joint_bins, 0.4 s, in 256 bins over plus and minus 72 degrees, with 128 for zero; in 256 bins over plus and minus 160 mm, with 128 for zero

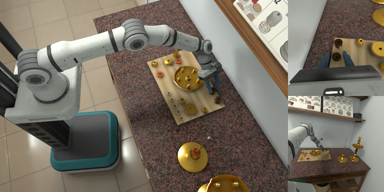R joints -11 77 49 -52 54 -76, 838 2 60, 31 -59 -75, -88 -47 1, 45. Torso joints 605. Base. Camera 456 -515 1060, 2 45 -89, 100 -8 -2

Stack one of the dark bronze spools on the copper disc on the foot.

128 133 124 127 127 129 104 128 128 128 128
